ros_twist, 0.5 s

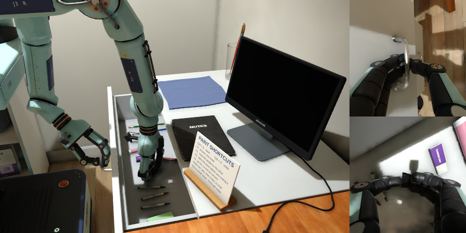R 560 -210 5, 0 0 -100, 48 88 0, 17, tips 0 -25 159, 15 16 160, -15 13 160. L 400 -172 53, 61 -36 -70, -76 -2 -65, 0, tips 0 5 174, 15 -5 176, -15 -2 175. Camera 475 -998 714, 18 84 -52, 98 -21 0

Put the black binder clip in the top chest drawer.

right_twist: {linear: {x: -0.001, y: 0.000, z: 0.018}, angular: {x: 0.00, y: 0.00, z: 0.10}}
right_gripper: {position: 0.000}
right_thumb: {thumb_x: 0.000, thumb_y: 0.005, thumb_z: -0.002}
right_index: {index_x: 0.000, index_y: -0.005, index_z: -0.002}
right_middle: {middle_x: 0.000, middle_y: -0.005, middle_z: -0.002}
left_twist: {linear: {x: 0.000, y: 0.000, z: 0.000}, angular: {x: 0.00, y: 0.00, z: 0.00}}
left_gripper: {position: 0.000}
left_thumb: {thumb_x: 0.000, thumb_y: 0.000, thumb_z: 0.000}
left_index: {index_x: 0.000, index_y: 0.000, index_z: 0.000}
left_middle: {middle_x: 0.000, middle_y: 0.000, middle_z: 0.000}
